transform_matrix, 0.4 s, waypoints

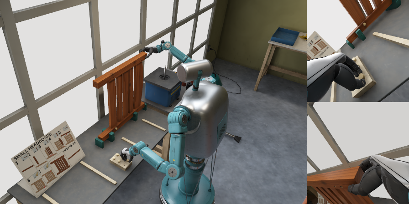R 642 -216 542, 0 94 -34, 100 0 0, 38, tips 16 18 125, 21 71 125, 5 71 125. L 366 357 51, 0 0 -100, -100 0 0, 18, tips 15 -30 124, 21 -62 126, 4 -63 126. Base. Camera -380 1364 1474, 40 -70 -59, -85 -53 6
right matrix: 0.001 1.000 -0.002 0.642 0.342 0.001 0.940 -0.216 0.940 -0.002 -0.342 0.542; gripper: 0.038; thumb: 0.016 0.018 0.125; index: 0.021 0.071 0.125; middle: 0.005 0.071 0.125
left matrix: -0.004 -1.000 -0.002 0.366 -1.000 0.004 -0.001 0.357 0.001 0.002 -1.000 0.051; gripper: 0.018; thumb: 0.015 -0.030 0.124; index: 0.021 -0.062 0.126; middle: 0.004 -0.063 0.126
base: 0.000 0.000 0.000

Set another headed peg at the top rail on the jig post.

right matrix: 0.002 1.000 -0.002 0.643 0.342 0.001 0.940 -0.215 0.940 -0.002 -0.342 0.541; gripper: 0.024; thumb: 0.018 0.056 0.112; index: 0.020 0.046 0.117; middle: 0.005 0.056 0.119
left matrix: -0.004 -1.000 -0.002 0.366 -1.000 0.004 -0.001 0.357 0.001 0.002 -1.000 0.050; gripper: 0.000; thumb: 0.018 -0.048 0.118; index: 0.020 -0.046 0.120; middle: 0.004 -0.053 0.123
